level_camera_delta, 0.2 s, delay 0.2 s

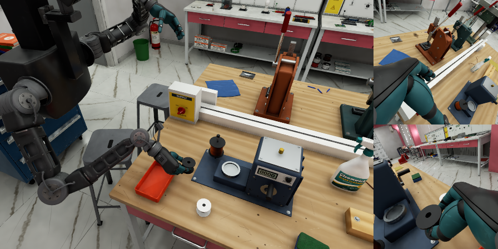R 5 749 590, 70 66 26, 33 1 -94, 10, tips 15 27 124, 15 61 125, 7 44 64, -10 42 57. L -67 373 1031, 23 59 -77, -80 -34 -50, 96, tips 15 12 123, 21 -106 124, 4 -106 125, -13 -107 122. Base. Camera 859, 0 66 75, 100 0 0

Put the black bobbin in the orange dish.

R408525491498519507490t501515496i502486495m500501499r500501500 B500500500
